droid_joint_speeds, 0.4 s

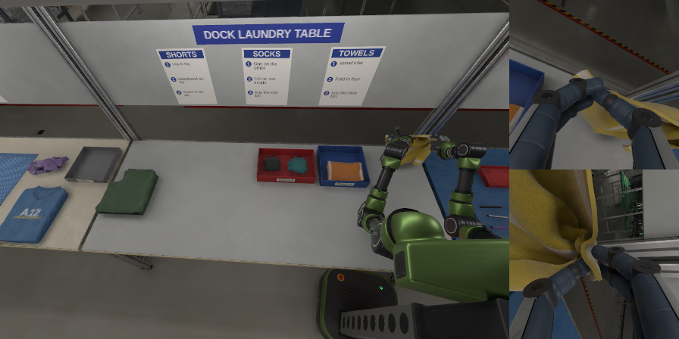R joints -7 37 94 7 -100 2, 803 -113 265, 93 19 -32, 34 -6 94, 0, tips 0 -9 146, 12 6 147, -12 6 148. L joints -9 28 103 26 -60 112, 771 95 264, 79 6 -60, 33 -88 35, 0, tips 0 5 146, 12 1 144, -12 -7 146. Torso joints 546. Base. Camera -227 573 1248, 53 18 -83, 25 -97 -5

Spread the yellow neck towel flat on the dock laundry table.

[0.00, 0.00, 0.00, 0.00, 0.00, 0.00, 1.00, 0.000, 0.000, 0.000, 0.000, 0.000, 0.000, 0.000, 0.000, 0.000, 0.00, 0.00, 0.00, 0.00, 0.00, 0.00, 1.00, 0.000, 0.000, 0.000, 0.000, 0.000, 0.000, 0.000, 0.000, 0.000, 0.000, 0.000, 0.000, 0.000]
